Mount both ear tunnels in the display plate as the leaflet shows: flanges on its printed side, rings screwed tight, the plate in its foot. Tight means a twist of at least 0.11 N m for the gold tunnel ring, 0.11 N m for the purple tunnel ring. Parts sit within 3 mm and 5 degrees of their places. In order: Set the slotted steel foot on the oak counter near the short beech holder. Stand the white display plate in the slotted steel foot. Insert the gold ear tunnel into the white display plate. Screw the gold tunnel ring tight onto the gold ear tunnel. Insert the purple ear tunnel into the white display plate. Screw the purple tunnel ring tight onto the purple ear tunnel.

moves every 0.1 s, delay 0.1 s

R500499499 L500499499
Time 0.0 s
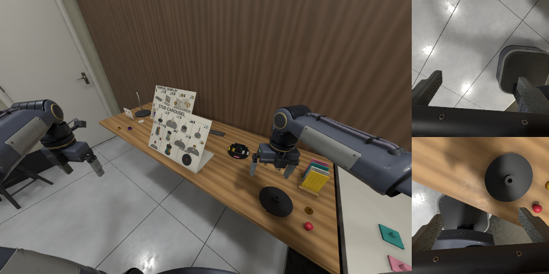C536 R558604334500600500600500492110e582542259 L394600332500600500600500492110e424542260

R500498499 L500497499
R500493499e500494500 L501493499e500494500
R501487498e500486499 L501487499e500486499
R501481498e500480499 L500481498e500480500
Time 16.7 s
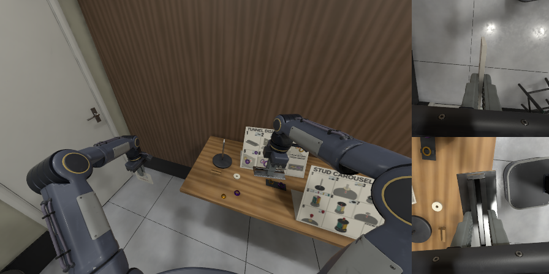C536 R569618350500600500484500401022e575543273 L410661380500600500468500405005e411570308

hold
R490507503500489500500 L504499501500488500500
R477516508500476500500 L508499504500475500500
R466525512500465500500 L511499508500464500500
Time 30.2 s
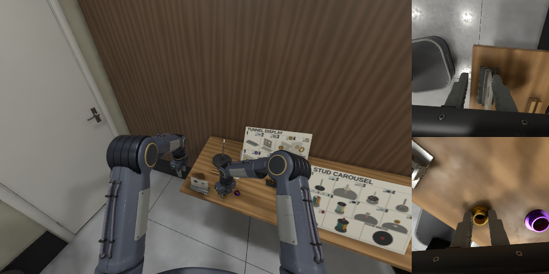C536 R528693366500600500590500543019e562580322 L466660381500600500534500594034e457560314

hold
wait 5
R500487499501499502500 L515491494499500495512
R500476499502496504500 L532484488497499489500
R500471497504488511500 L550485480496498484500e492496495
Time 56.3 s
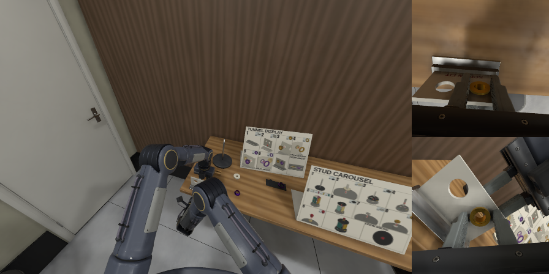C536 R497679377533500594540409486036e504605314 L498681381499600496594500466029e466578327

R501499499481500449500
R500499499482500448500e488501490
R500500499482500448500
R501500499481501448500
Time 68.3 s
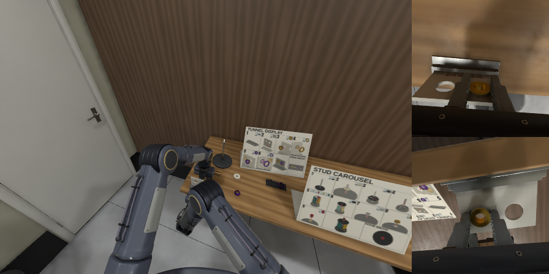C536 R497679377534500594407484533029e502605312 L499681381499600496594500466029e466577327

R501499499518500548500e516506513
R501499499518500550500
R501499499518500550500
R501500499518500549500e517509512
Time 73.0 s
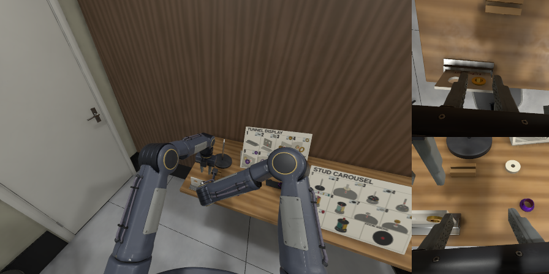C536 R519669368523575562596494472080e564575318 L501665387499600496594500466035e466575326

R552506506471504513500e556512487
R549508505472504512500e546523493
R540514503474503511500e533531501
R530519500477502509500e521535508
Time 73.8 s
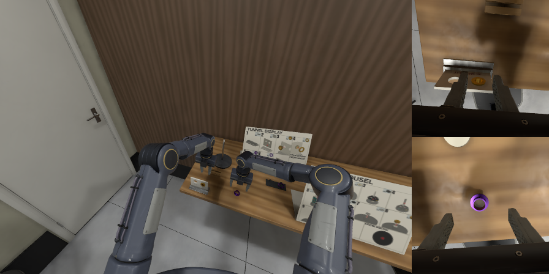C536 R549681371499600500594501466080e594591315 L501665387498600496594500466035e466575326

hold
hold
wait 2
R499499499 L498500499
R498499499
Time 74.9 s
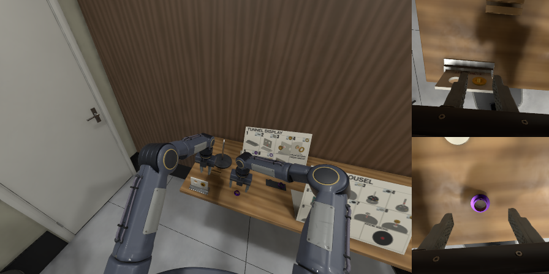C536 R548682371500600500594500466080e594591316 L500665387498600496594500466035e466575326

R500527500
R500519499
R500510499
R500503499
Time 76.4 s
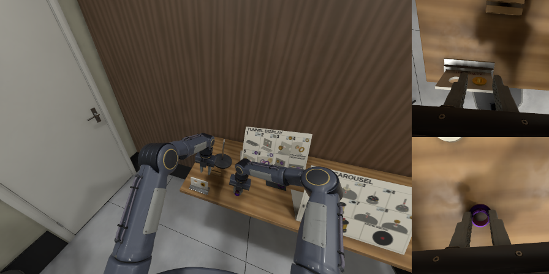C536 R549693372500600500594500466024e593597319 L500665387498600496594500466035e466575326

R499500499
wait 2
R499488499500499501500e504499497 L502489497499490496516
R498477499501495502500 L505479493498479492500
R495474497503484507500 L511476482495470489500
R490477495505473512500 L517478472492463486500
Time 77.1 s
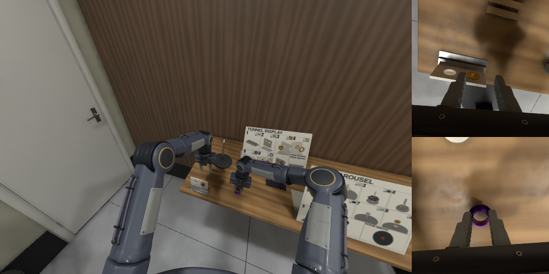C536 R548687372497600502596503472024e595595317 L502659385507600495599492486048e464572324

R487479493508467515500 L521486466489461486500
R485480492511466516500e530512481 L522495464486462486500
R484480491514465515500e530517481 L522506464484462487500
R484480490516466514500e528519481 L520515469482463487500
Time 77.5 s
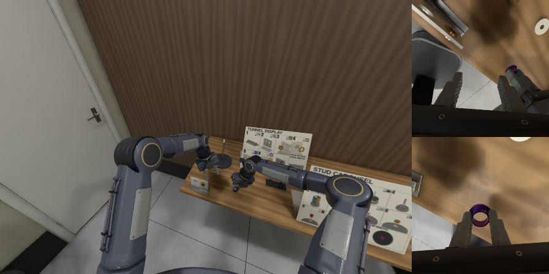C536 R543678369473596507594525522024e606596310 L511655371532594489586476545051e458564318

R483480490518467514500 L514526478479464488500
R483480490520468514500 L509532488477466488500
R482480490523468513500 L510530493477469489500
R483480490524470512500e519534484 L513520495480475491500
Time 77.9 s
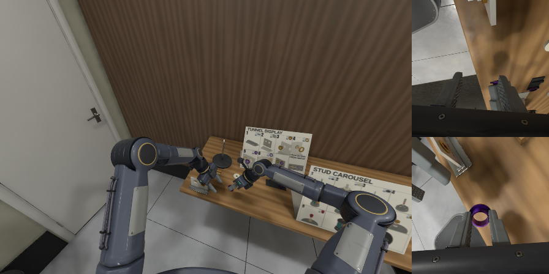C536 R535670365448585514565528571024e617604301 L518667363555582484545486588051e453567321

R485481490523475511500 L515504495486484494500
R487484491521479509500 L514492495493492497500
R490488493517485506500 L509491496497497499500
R493491495512490504500
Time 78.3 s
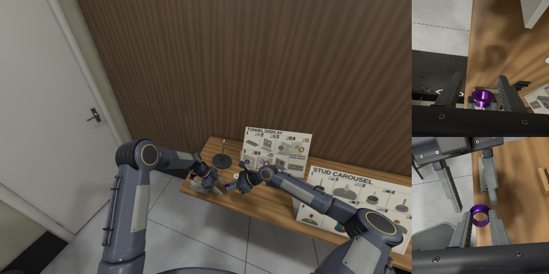C536 R529663361431570517532508595024e624617295 L524668361564575483525500597051e452572325

R496495497507494502500
R498498499502498501500
hold
L499499499
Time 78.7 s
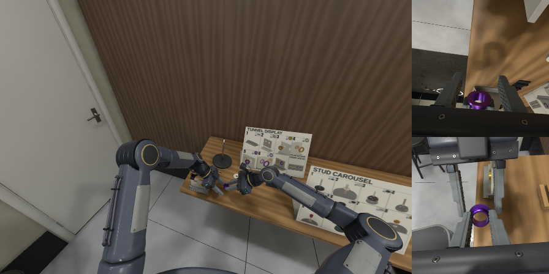C536 R528661361428567518525500597024e625622293 L524668361564574483525501597051e452571324

L500498499500500500494
L502496498500500499500
L505493498500500498500
L506492498500500498504
L506492498500500498500
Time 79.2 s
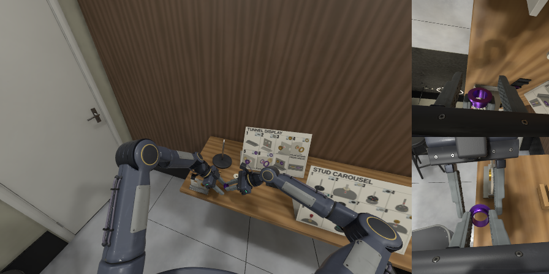C536 R528661361428567518525501597024e625622293 L525667361565574483525501597051e452571324

hold
hold
L499499499500500499460
L499499499500500500460
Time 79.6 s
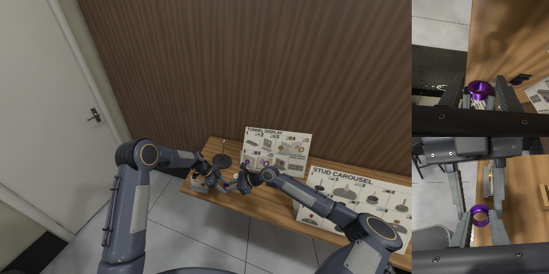C536 R528661361428567518525501597024e625622293 L527665361567572482525500597045e452571324

L499500499500500500460
L500499499
hold
L499499499500500500465
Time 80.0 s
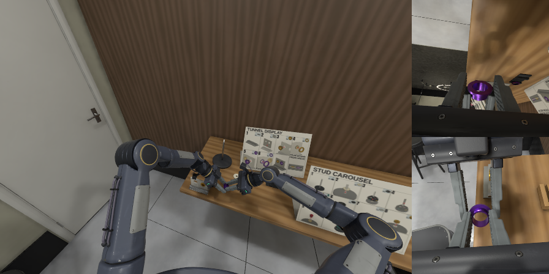C536 R528661361428567518525501597024e625622293 L527665361567572483525500597035e452571324

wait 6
R499500499500500500534
hold
hold
hold
hold
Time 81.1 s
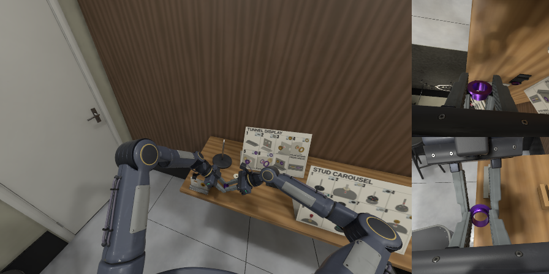C536 R528661361428567518525501597032e625622293 L527665361567572482525501597034e452571324

hold
hold
hold
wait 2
R507492497501500500522
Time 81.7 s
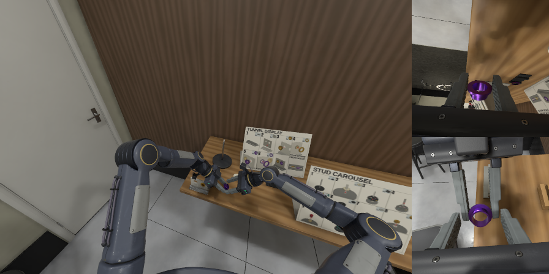C536 R528661361428567518525501597058e625622293 L527665361567572482525500597034e452571324

R513486495
R514485495
R511488496e503499494
R506492497
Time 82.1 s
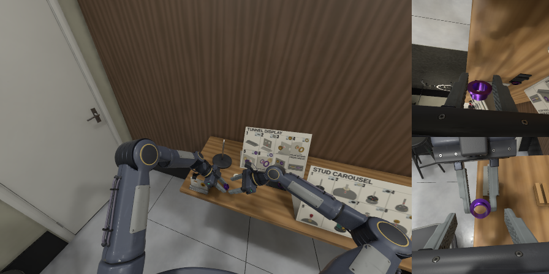C536 R533656359428566519525500597076e627620290 L527665361567572482525500597034e452571324

hold
hold
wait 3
B501502500
B506507499
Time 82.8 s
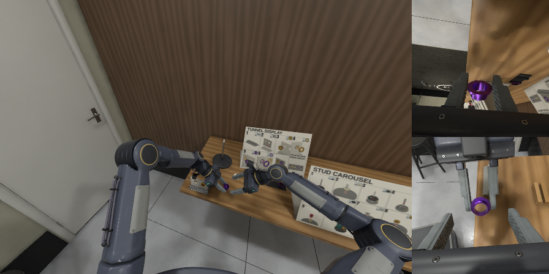C536 R534655359428566519525500597080e628620288 L527665361567572482525500597034e452571324

B513514497
R498500501 B520522495
B526529493
B531535492
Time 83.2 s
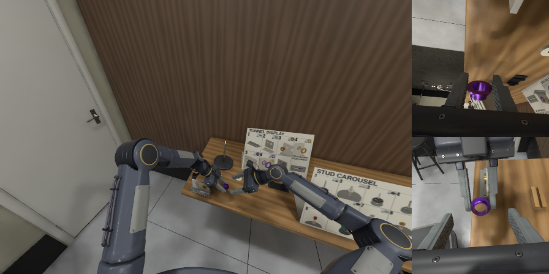C536 R534655359427566519525500597080e627620289 L527665361567572483525500597034e451571325

B537540491
B540544491
B544548490
B545549489
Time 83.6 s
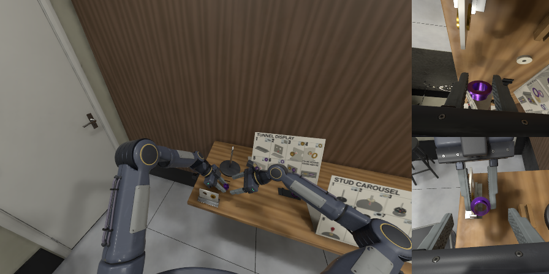C536 R534655359427566519525500597080e627620289 L527665361567572483525500597034e451571325

B547551488
B547552488
B544548490
B541546490
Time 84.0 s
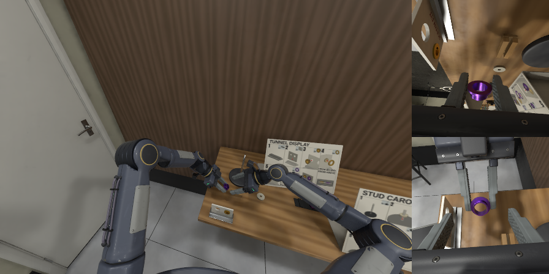C536 R535655359428566519525500597080e628620288 L527665361567572482525501597034e452571324

B539543490
B535538492
B529532494
L501499498 B523526494
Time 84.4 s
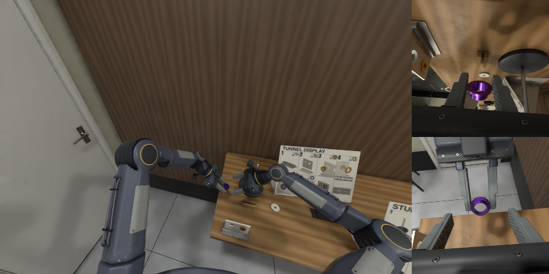C536 R535655359428566519525500597080e629620288 L528665361567572482525501597034e453570323

R501499498500500500500 B517519495
B510511498
B504505499
hold
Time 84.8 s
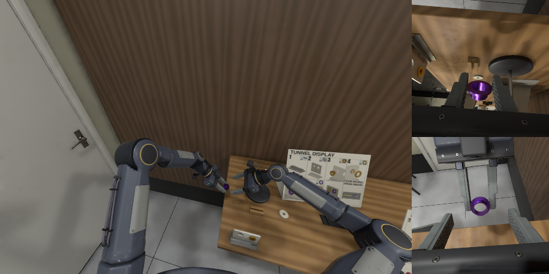C536 R535655358428567518525500597080e629620288 L528665360567572482525501597034e453570323

R500499498
hold
hold
hold
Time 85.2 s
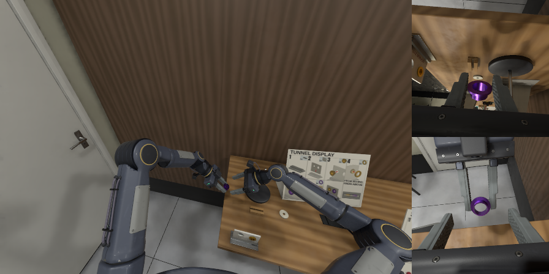C536 R535655359428566518525500597080e628620288 L527665361567572482525500597034e452571324

hold
R516501496496504498500
R535504493490508496500
R553506490486512494500e510485476
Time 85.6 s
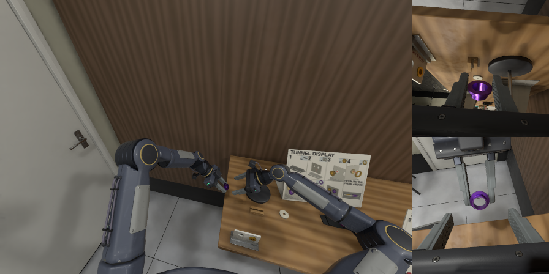C536 R540656358430569518529504596080e629619287 L527665361567572482525500597034e452571324

R562507489484514493500e510484473
R567507488484516492500e508481473
R568508488484517492500
R568508488484518492500
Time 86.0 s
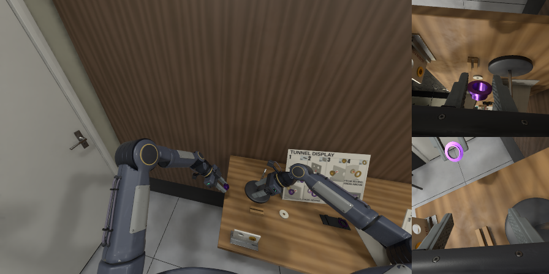C536 R567659354441579515550521584080e633611275 L527665361567572482525500597034e452571324

R569507488485519491500e501479482
R567507488486519491500e500484486
R569508488487519490500e499485489
R568507488488519490500e498487493
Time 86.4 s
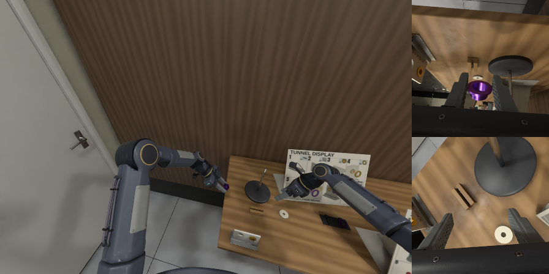C536 R597663349456589512574529560080e634603266 L527665361567572482525500597034e452571324

R568506488489520490500e498489496
R569507488489521490500e498493499
R568506488491521490500e498495503
R569507488491521489500e498498506
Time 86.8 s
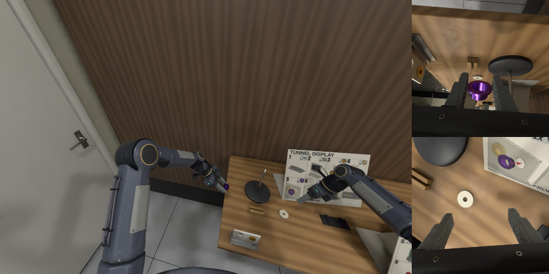C536 R627666345471596507592525530080e633598263 L527665361567572483525500597034e452571324

R569506488492521488500e499502510
R567508487493521488500
R566511485495522489500
R554517481496519490500
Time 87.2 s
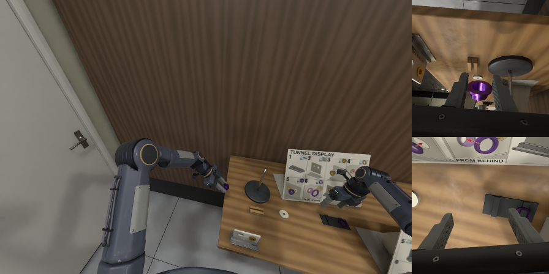C536 R657670339489599502599511497080e633598266 L527665361567572482525500597034e452571324

R542522477497516490500
R526522479498510493500e504511493
R514517484
R505509492
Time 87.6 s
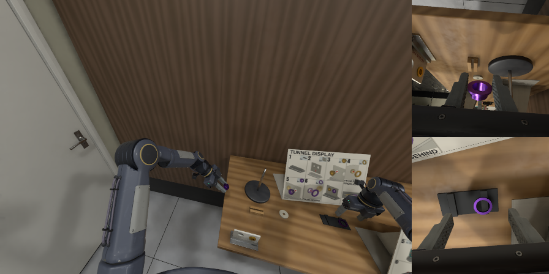C536 R673678331500600500597500476080e634602265 L527665361567572482525500597034e452571324

hold
hold
hold
R497512499500500500474
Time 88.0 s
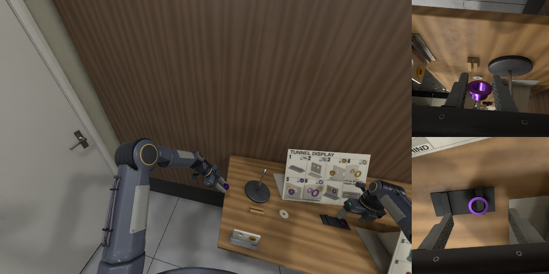C536 R674680330500600500597500477080e634603264 L527665361567572482525500597034e452571324

R496525499
R497527500
R498519500
R499509499
